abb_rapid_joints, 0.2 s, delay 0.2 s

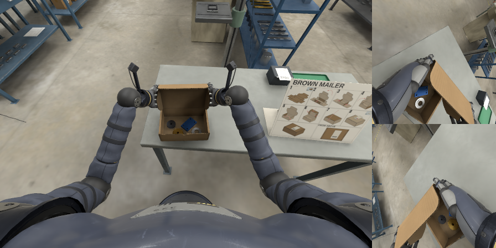R joints 19 12 -22 108 25 -73 110, 575 -43 1020, 33 88 -35, 58 -48 -66, 30, tips 56 103 75, 27 144 97, 4 153 102, -17 145 98, -41 124 83. L joints 16 13 -18 111 25 -74 110, 572 69 1019, 37 -86 -35, -55 -51 66, 27, tips 53 -104 75, 27 -141 101, 5 -153 103, -18 -145 97, -41 -124 83. Torso joints 807. Base. Head 0 59. Camera 119 0 1503, 52 0 -85, 0 -100 0
T_ROB_R: MoveAbsJ [18.7,12.3,-21.6,108.5,25.1,-73.0,110.0], vmax, fine, tool0;
T_ROB_R: g_MoveTo 30.1;
T_ROB_R: Set_thumb [56.4,103.4,74.7];
T_ROB_R: Set_index [26.6,143.8,96.5];
T_ROB_R: Set_middle [4.2,153.1,102.1];
T_ROB_R: Set_ring [-17.4,145.3,97.5];
T_ROB_R: Set_little [-40.8,124.4,83.2];
T_ROB_L: MoveAbsJ [16.2,12.8,-17.9,110.7,24.7,-74.2,109.5], vmax, fine, tool0;
T_ROB_L: g_MoveTo 27.4;
T_ROB_L: Set_thumb [52.9,-104.4,74.7];
T_ROB_L: Set_index [26.6,-140.7,100.6];
T_ROB_L: Set_middle [4.7,-153.0,102.5];
T_ROB_L: Set_ring [-17.6,-144.8,97.0];
T_ROB_L: Set_little [-40.8,-124.0,82.9];
Set_torso [806.8];
Set_base [0.0,0.0,0.0];
Set_head [0.1,58.6];

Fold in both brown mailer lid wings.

T_ROB_R: MoveAbsJ [30.8,13.1,-24.7,103.3,31.2,-84.6,119.2], vmax, fine, tool0;
T_ROB_R: g_MoveTo 29.3;
T_ROB_R: Set_thumb [55.0,104.4,74.7];
T_ROB_R: Set_index [26.7,143.1,96.9];
T_ROB_R: Set_middle [4.2,153.0,102.2];
T_ROB_R: Set_ring [-17.4,144.6,96.8];
T_ROB_R: Set_little [-40.3,122.6,85.6];
T_ROB_L: MoveAbsJ [27.3,12.1,-19.1,106.0,29.0,-86.8,116.8], vmax, fine, tool0;
T_ROB_L: g_MoveTo 28.0;
T_ROB_L: Set_thumb [55.2,-104.4,74.6];
T_ROB_L: Set_index [26.4,-143.1,97.3];
T_ROB_L: Set_middle [4.8,-153.1,102.4];
T_ROB_L: Set_little [-39.6,-122.8,86.4];
Set_head [0.0,58.6];
